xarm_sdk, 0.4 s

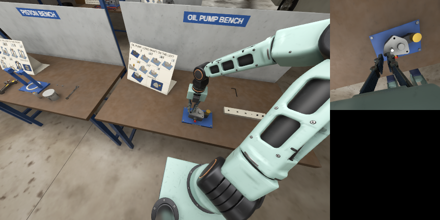R 428 76 98, 0 -1 -100, -4 -100 1, 14. Base. Camera -9 151 672, 56 13 -82, 22 -98 0
arm.set_servo_cartesian([427.5, 75.9, 98.4, 179.6, 0.0, -2.3])
arm.set_gripper_position(85)
base.move(0.0, 0.0, 0.0)

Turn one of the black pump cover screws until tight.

arm.set_servo_cartesian([428.4, 74.3, 87.3, 180.0, 0.3, 26.1])
